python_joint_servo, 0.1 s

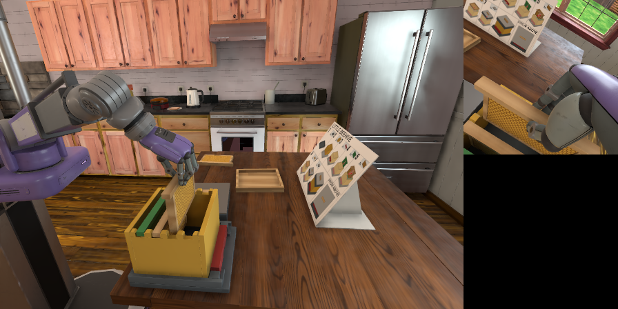R joints 42 105 181 29 -82 -28, 638 -377 250, -1 25 -97, 99 -13 -4, 14, tips 15 32 122, 21 61 122, 4 61 123, -13 60 120, -28 59 108. Torso joints 696. Base. Camera 716 -886 494, 8 93 -37, 99 -10 -3
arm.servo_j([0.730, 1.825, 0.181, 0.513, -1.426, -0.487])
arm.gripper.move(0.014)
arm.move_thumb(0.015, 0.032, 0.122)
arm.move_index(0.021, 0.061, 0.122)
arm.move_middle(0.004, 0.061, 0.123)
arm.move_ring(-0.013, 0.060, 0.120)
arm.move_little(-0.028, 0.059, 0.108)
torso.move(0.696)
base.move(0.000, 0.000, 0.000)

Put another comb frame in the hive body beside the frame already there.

arm.servo_j([0.730, 1.766, 0.176, 0.517, -1.387, -0.512])
arm.gripper.move(0.000)
arm.move_thumb(0.014, 0.050, 0.115)
arm.move_index(0.020, 0.054, 0.121)
arm.move_middle(0.004, 0.056, 0.121)
arm.move_ring(-0.012, 0.057, 0.119)
arm.move_little(-0.028, 0.058, 0.108)
